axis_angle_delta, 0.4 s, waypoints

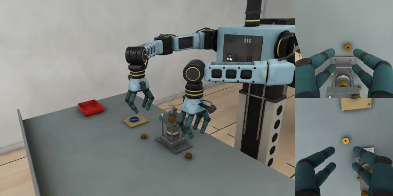R 604 -118 152, 1 0 -100, -100 10 -1, 34, tips 19 -25 131, 19 25 132, -19 25 131, -19 -25 131. L 526 119 117, 0 0 -100, 100 -2 0, 34, tips 19 25 131, 19 -25 131, -19 -25 131, -19 26 131. Base. Camera 1025 622 530, -49 -79 -37, -83 55 -6

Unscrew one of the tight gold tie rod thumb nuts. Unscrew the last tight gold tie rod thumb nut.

right position: -6.4 4.2 2.1; rotation: 0.00 0.01 -1.00 45.9; gripper: 3.3; thumb: 0.0 0.0 0.0; index: 0.0 0.0 0.0; middle: 0.0 0.0 0.0
left position: 1.1 -2.3 4.8; rotation: 0.00 0.00 -1.00 43.0; thumb: 0.0 0.0 0.0; index: 0.0 0.0 0.0; middle: 0.0 0.0 0.0; ring: 0.0 0.0 0.0
base: 0.0 0.0 0.0
